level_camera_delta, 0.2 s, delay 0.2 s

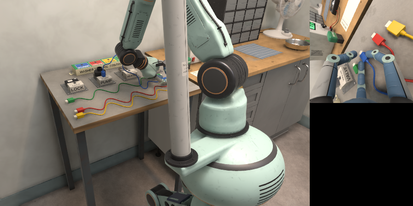R 56 488 1052, 63 60 49, -48 80 -36, 25, tips 0 -20 147, 18 10 147, -17 10 147. Base. Camera 1317, 1 52 86, 100 -3 0

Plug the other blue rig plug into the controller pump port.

R502506501500500500501t500500499i500500500m500500500
